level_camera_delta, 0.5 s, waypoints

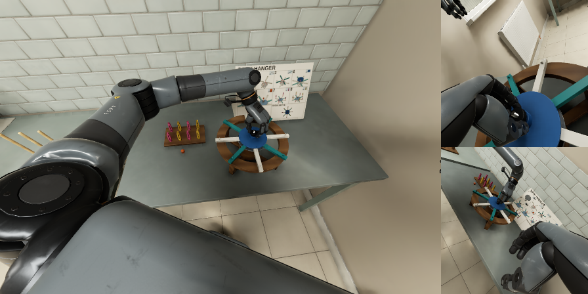R 522 292 131, 0 100 1, -53 -1 85, 38, tips 17 20 124, 26 74 124, 6 74 124, -13 40 67. L 150 493 436, 2 100 0, -78 1 63, 18, tips 22 -26 123, 25 -65 125, 6 -57 121, -14 -43 57. Base. Camera 1445, 0 81 58, 100 0 0

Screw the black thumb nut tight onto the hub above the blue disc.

R501501501500500500501t500499500i500500500m500500500r500500500 L498493496500491501505t500503500i500497500m500499500r500500500 B500500500
